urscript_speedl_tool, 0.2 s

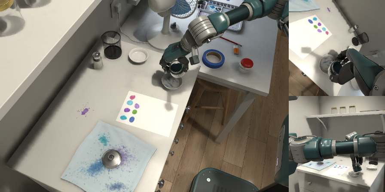R 145 732 609, 25 97 5, -95 24 18, 52, tips 15 12 124, 21 77 125, 4 81 126, -13 78 121, -27 75 109. Camera 816, 2 84 55, 100 -3 0

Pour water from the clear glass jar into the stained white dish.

speedl(in_tool([-0.016, -0.016, 0.014, 0.27, -0.47, 0.10]), a=5)
rq_move(156)
set_thumb([0.000, 0.000, 0.000])
set_index([0.000, 0.000, 0.000])
set_middle([0.000, 0.000, 0.000])
set_ring([0.000, 0.000, 0.000])
set_little([0.000, 0.000, 0.000])
